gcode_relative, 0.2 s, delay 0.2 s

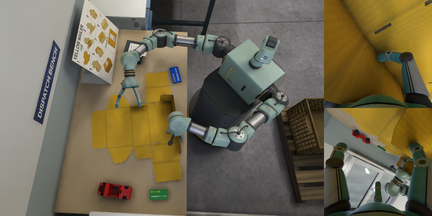R 659 -247 122, 49 77 -41, -86 51 -6, 142, tips 0 -82 147, 72 42 146, -71 41 147. L 539 4 8, -7 2 -100, 87 -50 -7, 5, tips 0 7 132, 15 -9 128, 2 -8 131. Base. Camera 816 203 1278, -22 -27 -94, -80 61 1

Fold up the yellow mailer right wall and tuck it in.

T1 G91 G1 X-2.3 Y-5.1 Z9.4 A0.7 B1.2 C-0.4 S142.1
T2 G91 G1 X0.0 Y0.0 Z0.0 A0.0 B0.0 C0.0 S4.6
